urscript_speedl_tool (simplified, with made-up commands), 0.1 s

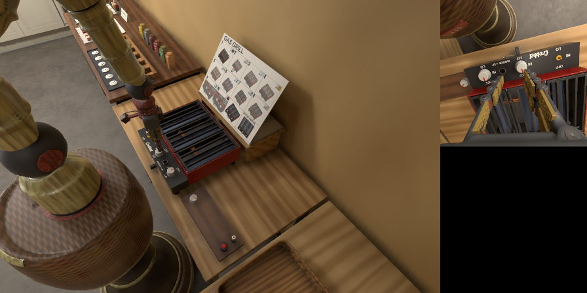R -250 759 628, 1 100 1, -37 -1 93, 46. Base. Camera 946, 0 78 62, 100 0 0

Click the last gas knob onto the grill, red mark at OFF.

speedl(in_tool([-0.118, -0.286, -0.058, 0.02, 0.00, 0.57]), a=5)
rq_move(159)
set_base([0.000, 0.000, 0.00])
